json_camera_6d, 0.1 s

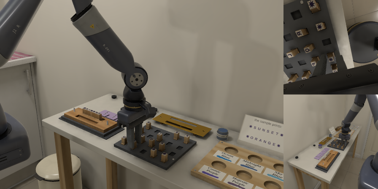R -23 153 887, -1 93 36, -61 28 -74, 26. Camera 493, 1 -93 -36
{"arm": {"position": [-0.023, 0.153, 0.887], "rotation": [0.793, 0.223, -0.568, -0.610, 0.279, -0.742], "gripper": 0.026}}

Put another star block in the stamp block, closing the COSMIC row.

{"arm": {"position": [-0.023, 0.152, 0.888], "rotation": [0.792, 0.223, -0.568, -0.610, 0.279, -0.742], "gripper": 0.007}}
